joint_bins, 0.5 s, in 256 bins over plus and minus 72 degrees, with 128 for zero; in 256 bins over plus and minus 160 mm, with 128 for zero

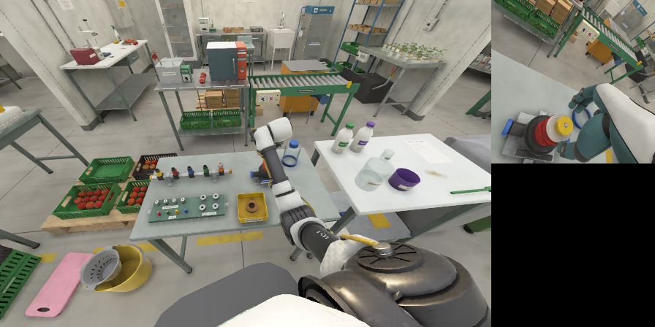R joints 30 13 92 -4 -89 25, 559 -360 164, 0 0 -100, 87 -49 0, 57, tips 15 11 124, 24 83 125, 6 83 125, -10 41 66, -22 39 59. Torso joints 462. Base. Head -22 46. Camera 66 -35 685, 64 -26 -72, -38 -93 0

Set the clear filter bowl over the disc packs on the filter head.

140 152 107 165 140 104 152 128 128 128 128 128 128 128 128 128 128 128 128 128 128 128 128 128 128 128 128 128
